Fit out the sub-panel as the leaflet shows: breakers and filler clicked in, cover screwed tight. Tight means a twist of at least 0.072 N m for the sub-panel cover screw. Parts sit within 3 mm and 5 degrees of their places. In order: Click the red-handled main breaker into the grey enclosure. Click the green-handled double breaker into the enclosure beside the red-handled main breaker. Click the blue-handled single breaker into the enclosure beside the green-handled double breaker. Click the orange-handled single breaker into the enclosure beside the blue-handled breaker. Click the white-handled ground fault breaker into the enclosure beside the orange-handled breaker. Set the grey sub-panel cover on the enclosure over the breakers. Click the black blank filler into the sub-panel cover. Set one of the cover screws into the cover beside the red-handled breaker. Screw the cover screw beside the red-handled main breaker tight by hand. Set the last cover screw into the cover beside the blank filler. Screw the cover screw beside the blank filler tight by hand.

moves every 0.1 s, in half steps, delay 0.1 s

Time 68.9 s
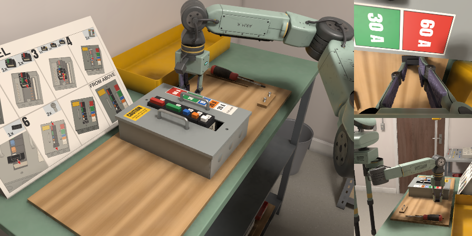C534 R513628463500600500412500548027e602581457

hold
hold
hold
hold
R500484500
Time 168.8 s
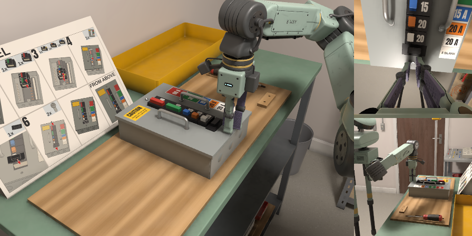C534 R533611405500600500548500588013e605574455

hold
hold
R497500500500526500500
R496500499500568500500
R494500497500600500500
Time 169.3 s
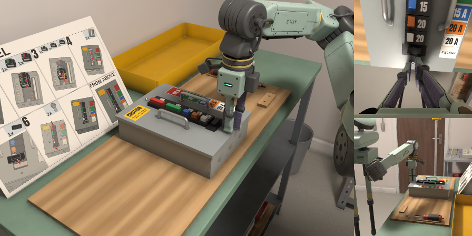C534 R533611405500600500553500585008e606573454

R494500497500610500500e514460480
R493500499501614499500e496488496
R493500501500612500500e493502501
R496500501501564501505e490512507
R501500501501478501500
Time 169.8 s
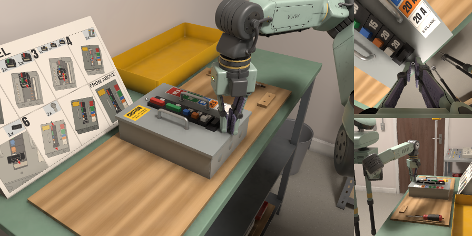C534 R532611404500600499600500505008e608564450

R504500501500412500500
R504502501500388500500e480546520
R504502501500386500500e496518507
R506500503500386500500e508496497
R504498504500412500495e508496497
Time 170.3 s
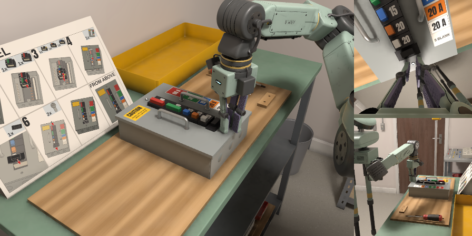C534 R533611405500600500578500562013e604574455

R503500503500454500500
R500500500
hold
R500500500500526500500
R497500497500568500500
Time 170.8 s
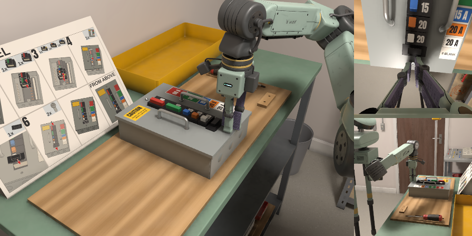C534 R533611405500600500547500588008e605573455

R497500497500600500500
R494500497500612500500e515458479
R494500497501612499500e496488496
R494500500500612500500e490502502
R497500500500564500505e489514509
